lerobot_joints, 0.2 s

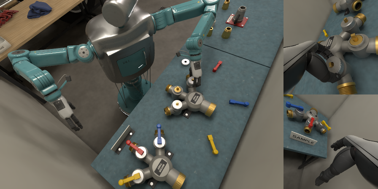R joints 62 110 -30 129 -83 66 -150, 403 -411 242, 0 0 -100, 100 0 0, 96, tips 15 -12 123, 21 106 124, 4 106 125. L joints 131 71 -124 135 60 -55 57, 464 253 100, 0 0 -100, -96 28 0, 51, tips 13 -12 124, 24 -78 125, 6 -78 125. Torso joints 210. Base. Camera 821 -185 878, -49 14 -86, 47 87 -12
{"right_j1.pos": 62.3, "right_j2.pos": 110.4, "right_j3.pos": -29.5, "right_j4.pos": 128.7, "right_j5.pos": -83.5, "right_j6.pos": 65.6, "right_j7.pos": -150.2, "right_grip.pos": 100, "right_thumb_x.pos": 15.1, "right_thumb_y.pos": -12.0, "right_thumb_z.pos": 123.1, "right_index_x.pos": 21.2, "right_index_y.pos": 105.6, "right_index_z.pos": 124.2, "right_middle_x.pos": 4.1, "right_middle_y.pos": 106.3, "right_middle_z.pos": 125.3, "left_j1.pos": 131.0, "left_j2.pos": 71.5, "left_j3.pos": -124.3, "left_j4.pos": 134.8, "left_j5.pos": 60.4, "left_j6.pos": -55.1, "left_j7.pos": 56.9, "left_grip.pos": 53, "left_thumb_x.pos": 13.4, "left_thumb_y.pos": -12.3, "left_thumb_z.pos": 124.3, "left_index_x.pos": 23.8, "left_index_y.pos": -78.3, "left_index_z.pos": 125.5, "left_middle_x.pos": 6.0, "left_middle_y.pos": -77.9, "left_middle_z.pos": 125.2, "t1.pos": 209.7, "forward.pos": 0.0, "left.pos": 0.0, "turn_left.pos": 0.0}

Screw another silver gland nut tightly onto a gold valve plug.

{"right_j1.pos": 62.2, "right_j2.pos": 110.4, "right_j3.pos": -29.6, "right_j4.pos": 128.7, "right_j5.pos": -83.5, "right_j6.pos": 65.6, "right_j7.pos": -150.2, "right_grip.pos": 100, "right_thumb_x.pos": 15.0, "right_thumb_y.pos": -12.0, "right_thumb_z.pos": 123.1, "right_index_x.pos": 21.2, "right_index_y.pos": 105.6, "right_index_z.pos": 124.3, "right_middle_x.pos": 4.0, "right_middle_y.pos": 106.3, "right_middle_z.pos": 125.3, "left_j1.pos": 131.2, "left_j2.pos": 73.6, "left_j3.pos": -124.6, "left_j4.pos": 127.7, "left_j5.pos": 80.6, "left_j6.pos": -44.5, "left_j7.pos": 19.7, "left_grip.pos": 37, "left_thumb_x.pos": 16.5, "left_thumb_y.pos": -31.5, "left_thumb_z.pos": 121.6, "left_index_x.pos": 23.4, "left_index_y.pos": -70.2, "left_index_z.pos": 124.6, "left_middle_x.pos": 6.1, "left_middle_y.pos": -69.6, "left_middle_z.pos": 123.3, "t1.pos": 209.6, "forward.pos": 0.0, "left.pos": -0.1, "turn_left.pos": 0.0}
